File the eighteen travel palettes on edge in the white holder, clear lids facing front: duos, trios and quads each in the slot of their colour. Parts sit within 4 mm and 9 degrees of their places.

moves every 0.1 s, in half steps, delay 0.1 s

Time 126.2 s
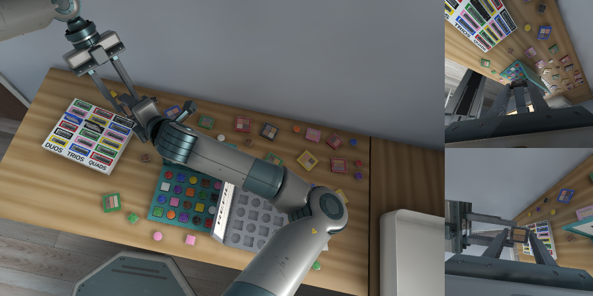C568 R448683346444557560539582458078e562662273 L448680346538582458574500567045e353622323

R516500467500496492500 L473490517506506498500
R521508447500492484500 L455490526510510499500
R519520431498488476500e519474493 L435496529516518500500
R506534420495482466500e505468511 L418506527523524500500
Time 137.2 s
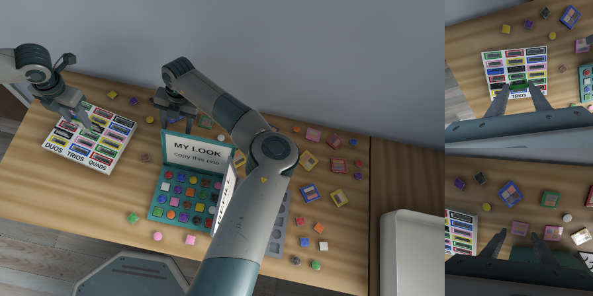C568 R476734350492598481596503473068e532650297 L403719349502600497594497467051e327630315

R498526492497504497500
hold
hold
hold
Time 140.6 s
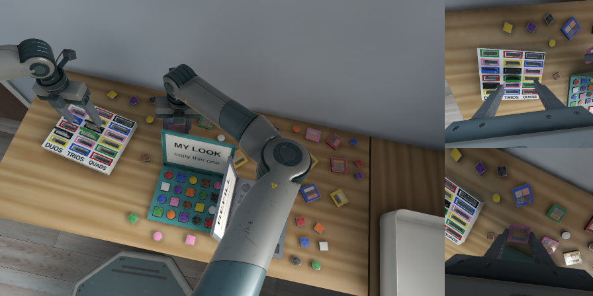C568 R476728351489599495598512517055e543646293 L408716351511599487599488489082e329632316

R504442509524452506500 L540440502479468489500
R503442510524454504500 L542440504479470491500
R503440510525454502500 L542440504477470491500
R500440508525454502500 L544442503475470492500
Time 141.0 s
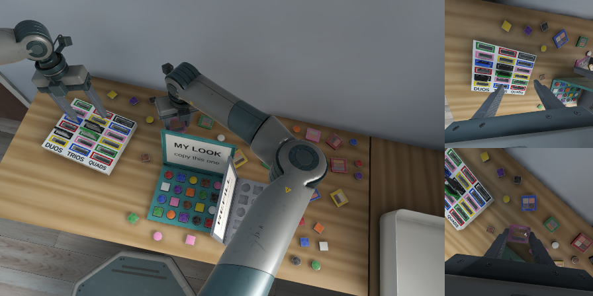C568 R477720353486599505590511542055e548642290 L414707351519596478598482507082e333630317

R502440508527454499500 L546444503475470492500
R500442506527454499500 L546444503476470494500
R500440506526454497500 L544444503474470494500
R500442506526454495500 L546444503474470494500
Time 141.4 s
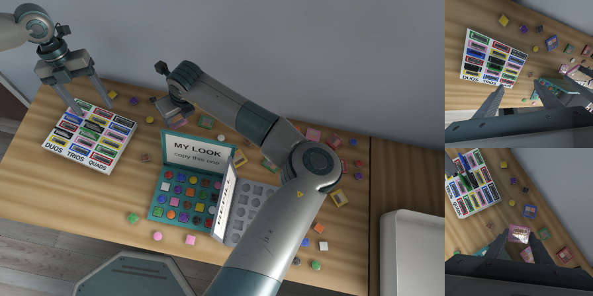C568 R477711354483597516577503564055e553638288 L421699352527591469595480525082e337629319

R499442504526454495500 L546444503474470496500
R497440505528454495500e521470486 L546444503474472496500
R495440503527454493500 L548444500472472497500
R494440500529456492500 L549446498472472497500
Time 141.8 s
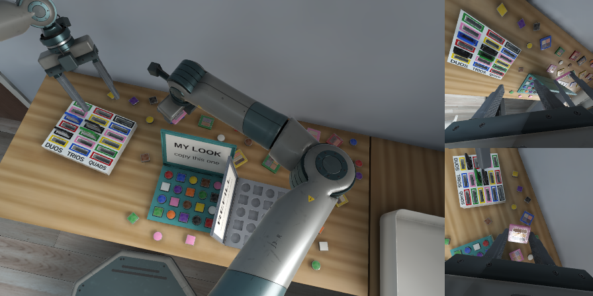C568 R477702355481595525558491581055e557633285 L428690353534586462589483543082e343628321

R489442497529456491500 L550450493470474497500e549494512
R488444495528456489500 L551452491471474499500
R483446490528456489500 L554460486471476499500
R480448487530458488500 L555468480473478499500
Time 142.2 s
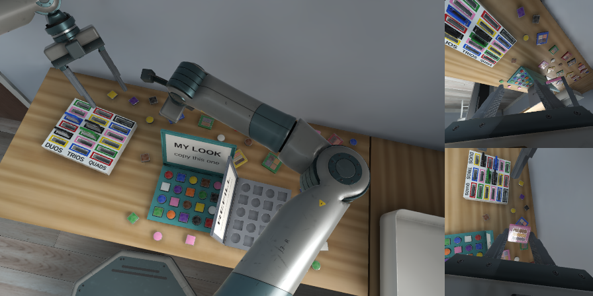C568 R475693355479591534537475590055e560629283 L436683353541579454582490557082e349627322

R472456478529458486500 L553478472475480500500
R468462473529458484500 L548486469481484499500
R463474468531458484500 L540494469485490500500
R459484463531460484500 L530500472492494500500
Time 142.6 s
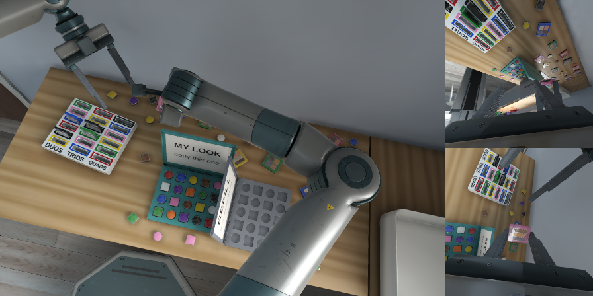C568 R471687352476587544514459590055e562627282 L444679349546572449575498566082e352628323

R459494461530460482500
R456500460530462482500 L509502487
R455502460530462480500
R453502463532462479500
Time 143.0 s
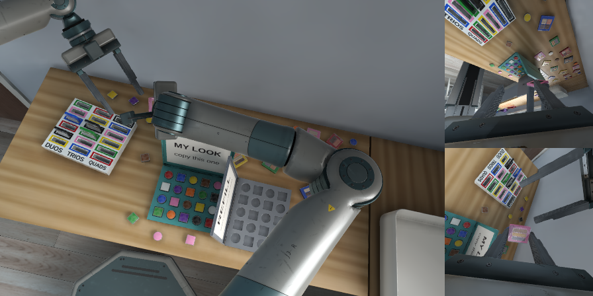C568 R465686347474581552491444582055e562628282 L448680346547571448574500567082e353629323

R452500467531462477500e483504515
R449498472531464477500e474504521
R447492485529466478500e469496531
R443486496527470478500
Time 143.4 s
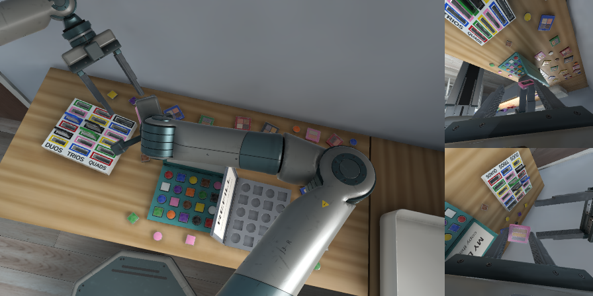C568 R458686342472575560468434568055e559628284 L448680346547571448574500567082e353629323

R447480512522476482500
R455480518517482487500
R469484516510490491500
R480488511 L499498498500500500465
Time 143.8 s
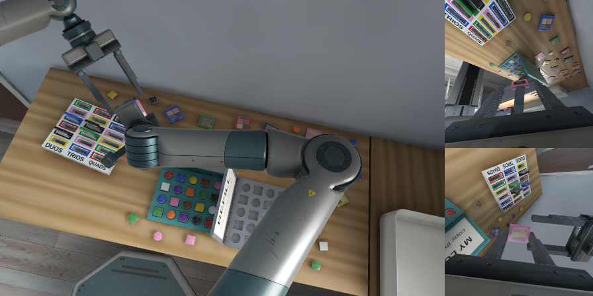C568 R450684344471570565454430554055e553627289 L447680346547571448574500567082e353629323

R491492506504498499500 L499496498
R494494502
R496496499
L499498498
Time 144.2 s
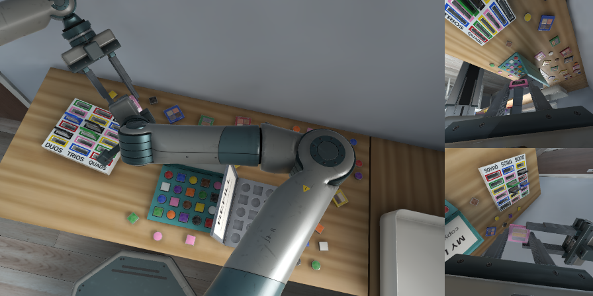C568 R449683345471569566452430553055e552626290 L447680346547571448574500567051e353629323

L499498498499500498495
hold
hold
hold
hold
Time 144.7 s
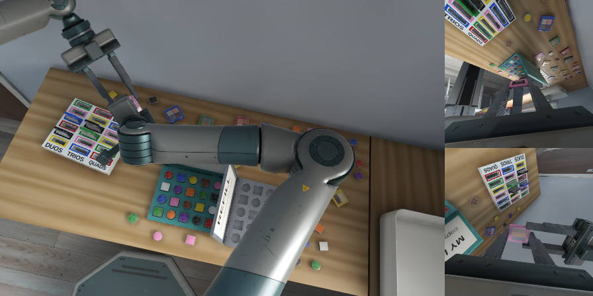C568 R449683345471569566452430553055e551626290 L447680347547571448574500567051e353629323

hold
R497498497500500500511
hold
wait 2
R503496497500500500518 L496496501
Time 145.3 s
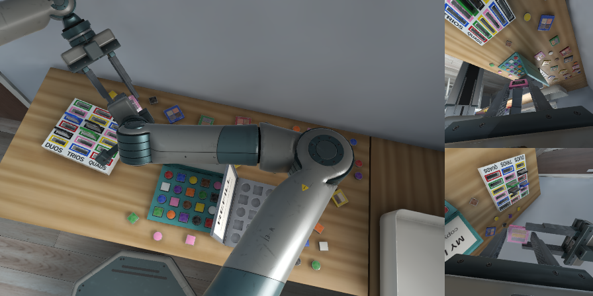C568 R448683345471569566452430553066e551626290 L447680347548571448574500567051e353630323

R508496492 L487494507502500501500
R518496489498500499500 L473494517506504500500
R527498491495500497500 L457498526515510500500
R537504501490500494500 L445506527523516500500e485484500
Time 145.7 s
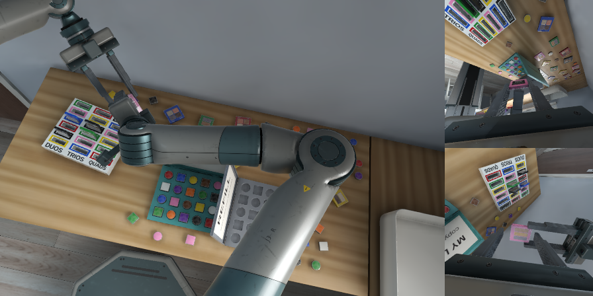C568 R449683345471569566452430553084e552626289 L446680348547571448574499567051e352629323

R545512513486502493500 L434516523531522500500e472484495
R548524533481504490500 L429526512535528501500e459486492
R546536550476504488500 L426534503537532501500e450492490
R540548566474504486500 L428540494538534503500
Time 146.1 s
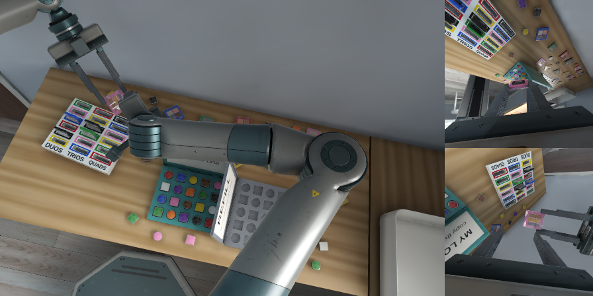C568 R456684346474574561450435558084e555624287 L437682352542578454581491558051e348627322

R534556576471504485500 L431544489538536503500
R528564575471506485486 L432548485536538505500
R525570574471506485500e440504540 L435550480536538505500
R523576566471506485500 L434550478535538507500
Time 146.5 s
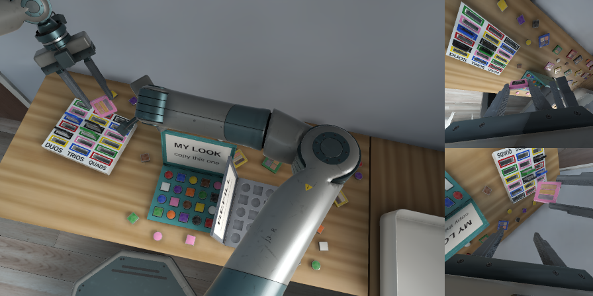C568 R462694359483586548447451569070e548622292 L425690350532588465591481536051e336626319

R523584558473506484500 L436550477535540507500e452502483
R521588550473506484500 L437550479533540508500e457500484
R519596543473506482500 L439552479532540510500
R518600537473506482500 L441554478530540511500
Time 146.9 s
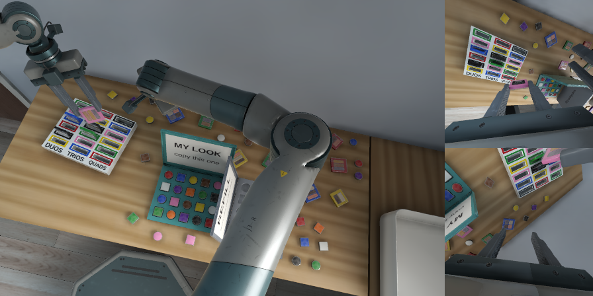C568 R465708368492593535445467577070e538626298 L415698347522595477597480513051e328626316

R516602531473506482500 L443556478528542513500
R517602525473506484500 L446558481528542513500
R515602519475506484500 L450562482527542516500
R514596513478506485500 L456564482525540516500
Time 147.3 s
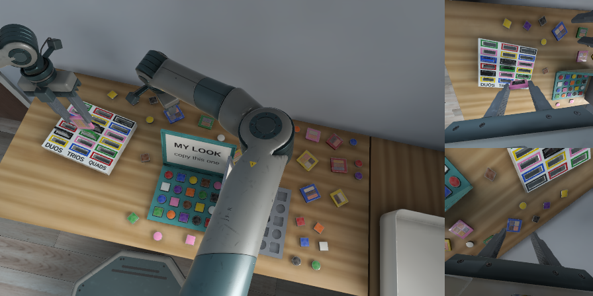C568 R467722373500598522445482582070e527632302 L407706345513598486599486491051e324627314

R511584510480504487500 L465564486522536515500
R510566506485504489500 L475558490518530514500e500512500
R507548502490502492500 L483546492513522511500
R504528501495502495500 L492532494508514506500
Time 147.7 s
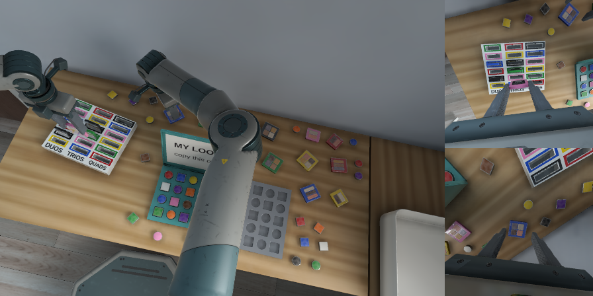C568 R469737376508599509447497585070e512643306 L400717343503600498595497469051e322630313

R504514499497500497500
hold
hold
hold
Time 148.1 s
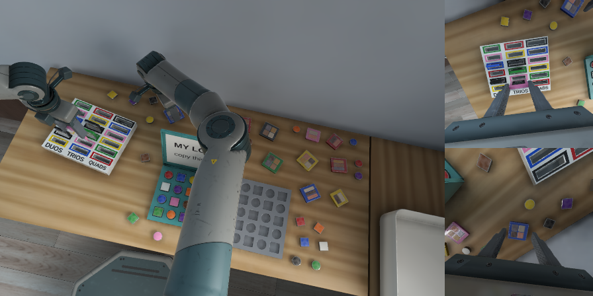C568 R470740376510599507447500585070e510644306 L399720342501600500594500465051e322630313

hold
R503504497 L501506498
R503510497 L501518498501500502500
R506520498500502500500 L501536498
R508526498 L500550500
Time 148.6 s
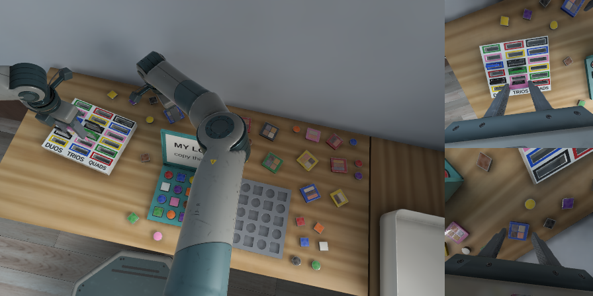C568 R470741376510599507447500585070e510645306 L399722342500600500593500465051e323632313

R508530498 L500556500
R508528500 L502556499500502500500
R504522499 L501550498
R504516499 L501542498
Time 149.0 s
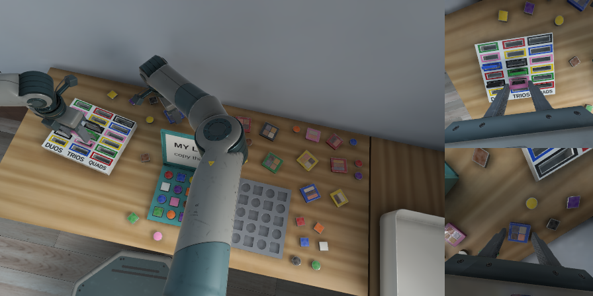C568 R471746376510599506448500585070e509648305 L399731343500600500593500464051e324637313

L501530498
L501518498
L501508498
hold
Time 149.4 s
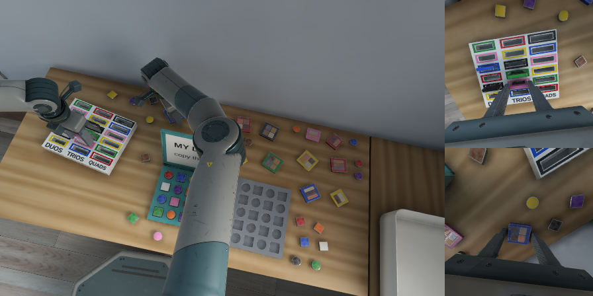C568 R471747376510599506448500585070e508649305 L399736343500600500593500464051e325640313

R501498496500500500476 L501502498500500500510
L501502498500500500508
hold
hold
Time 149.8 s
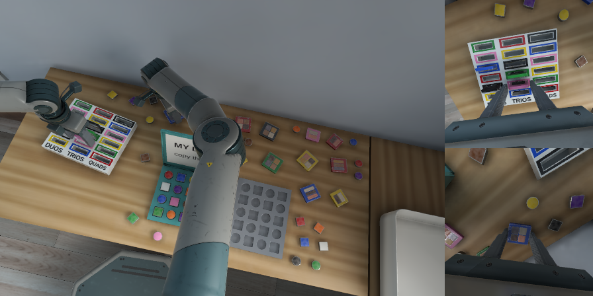C568 R471747376510599506448500585057e508649305 L399736342500600500593500464059e325640313

L499494498
R499490496501502502500 L499488498
R499480496502506501500 L500480500500498500500
R497466497503514505500 L502468499498494499500
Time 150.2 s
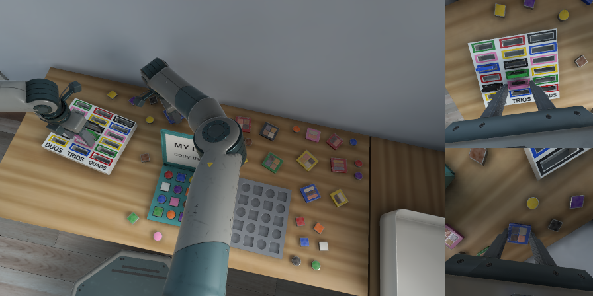C568 R471746376510599507449500586057e509648305 L399735343500600500593500464059e324639313

R497456495506524509500 L504454499495490497500e499476502
R494450491508532514500 L508440500493484496500
R494448491510540516500 L511432501490480494500
R493450489511544518500 L516428504488474493500
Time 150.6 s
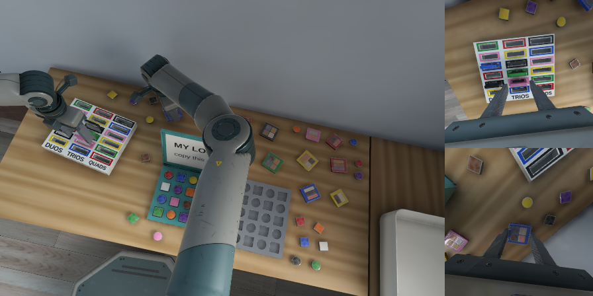C568 R470740376506599509462494592057e515644305 L400727343502600497596497471059e323635313

R491452488509546520500 L518428506485470491529
R491454488510548522500 L521430509485466489500
R490454486508548523500 L523432510483466490500
R490456484508548523500 L527434509483464490500
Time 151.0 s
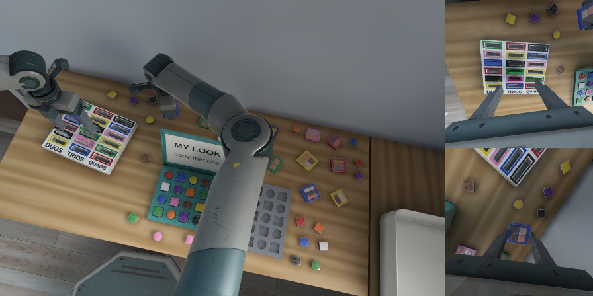C568 R469733374498599514488486598057e524641303 L403717344508599490599490488088e323632313

R487456483508546523500 L528434511481466490500e515476509
R485458483506546523500e542486485 L530434513482466492500e521478509
R485458481504546524500 L530434513482466492500
R485456481504546524500 L533434514480466495500
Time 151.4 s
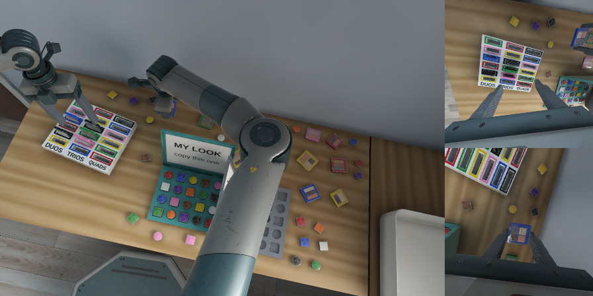C568 R467727372491598519511482598057e530639301 L407708346515598484599486505088e324629314

R482460478502546524500 L531436515480466495500
R482460478503546526500 L533438514478466495500
R481462476501546527500 L533438514478468495500
R481462476501546527500 L533438514478468495500
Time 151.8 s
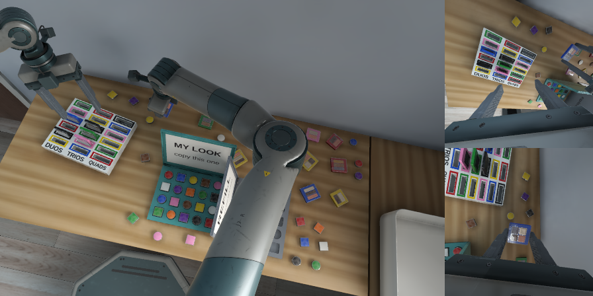C568 R464721369483595524540485590057e538637297 L412697349522594475595485527088e328626316

R481464476499544527500 L535438514478468495500
R481464474499544527500 L536438511477468498500
R479464474497544530500 L538438511477468498500
R478466473497544530500 L537440509475468498500e543480516
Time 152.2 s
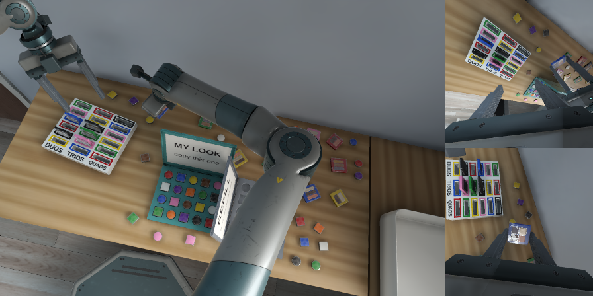C568 R461715365475593529563493578057e544637294 L417688352529590468589488545088e333624318

R478466473495544530500 L541442506475468498500e543486516
R478466473495542530500 L545452497475470500500e540488512
R476468471495542530500 L549462489477472500500
R476470471493542531500 L549476481480478501500
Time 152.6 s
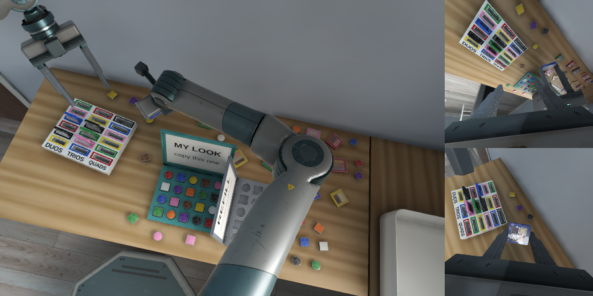C568 R457710361468589533579506561057e548639291 L424680352535585461580495560088e338621319

R476470471492542531500 L546484478484482500500
R475470469492540533500 L539494475487488499500
R475470469492540533500 L529502478492492500500
R475470469490540534500 L518504483
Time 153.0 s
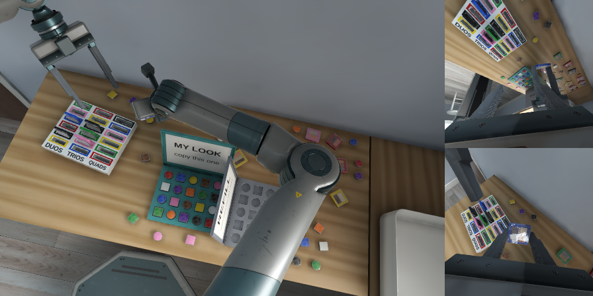C568 R454707358462585537588520544057e551641289 L430679350538583458575499566088e341622320

R474470470490540534500e514522484
R476470471488538534500
R474472470488538534500
R474472472486536535500
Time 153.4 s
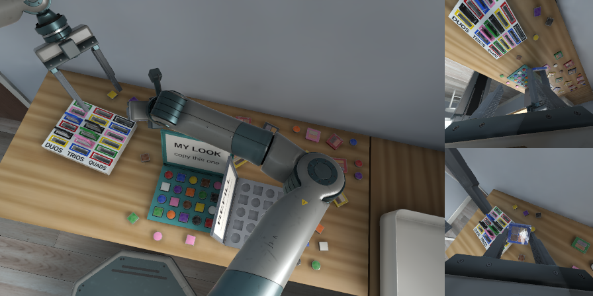C568 R450702353455579541589540521057e555646285 L432679348538582457574500567088e342623320

R474470472486536535500
R474470472487536536500
R472470472485536537500
R471468475485534537500
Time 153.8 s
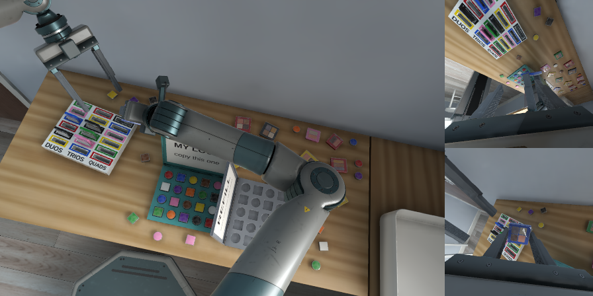C568 R446697349449573545582557500057e557651282 L432680348538582457574500567088e342623320

R471468476483532538500
R472468478483532538500
R472468480483532538500
R471468483483532538500e493538489
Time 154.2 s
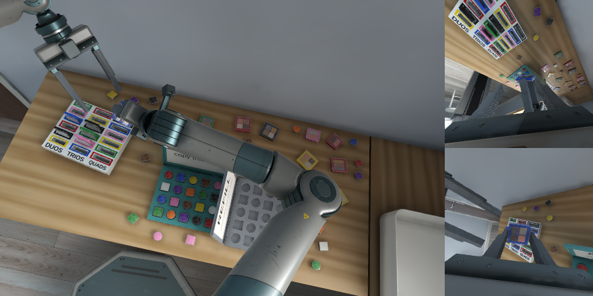C568 R442693345443567548567571480057e557658279 L432680348538582457574500567088e342623320

R470466487481530538500
R466462496482528536500
R464462503484524533500
R466462513488518526500
